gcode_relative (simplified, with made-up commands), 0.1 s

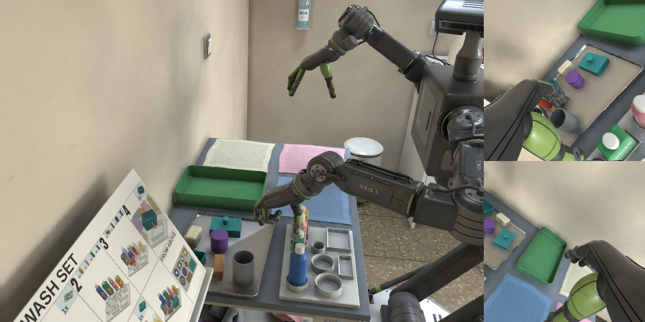R 426 27 392, 0 0 -100, 100 0 0, 96, tips 15 -12 123, 21 106 124, 4 106 125, -13 107 122, -28 104 102. L 476 362 164, 0 -1 -100, -95 30 0, 74, tips 15 -2 125, 24 -91 126, 7 -91 125, -10 -40 66, -22 -39 59. Base. Camera 422 1255 818, 15 -87 -47, -99 -17 1

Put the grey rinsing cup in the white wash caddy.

T2 G91 G1 X8.2 Y3.8 Z-0.4 A-0.1 B0.1 C-3.1 S74.2
